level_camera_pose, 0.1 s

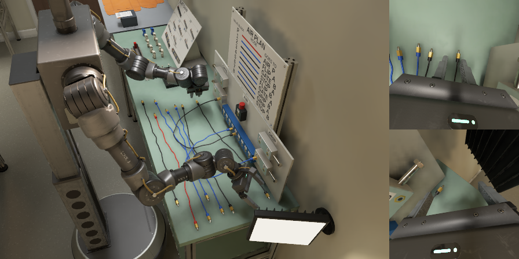R 250 1099 731, 66 71 -23, -32 -1 -95, 108. L 3 1099 1352, -10 92 39, 97 0 25, 30. Base. Camera 1177, 0 71 70, 100 0 0
R563775433566571477468499405108 L501775588490592539597500525030 B500500500

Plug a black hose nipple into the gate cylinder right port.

R565781435568568474464500407108 L503780590487591538594499533030
